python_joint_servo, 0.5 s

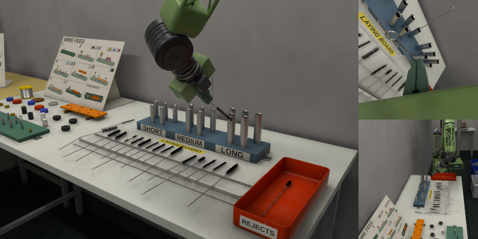R joints 3 35 113 -58 56 66, 747 -200 945, -11 -70 -71, -36 -63 68, 0. Torso joints 562. Base. Camera 401 610 1206, 45 -83 -33, -88 -47 -1
arm.servo_j([0.045, 0.606, 1.978, -1.011, 0.976, 1.149])
arm.gripper.move(0.000)
torso.move(0.562)
base.move(0.000, 0.000, 0.000)

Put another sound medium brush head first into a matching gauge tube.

arm.servo_j([0.156, 0.636, 1.791, -0.994, 1.006, 1.929])
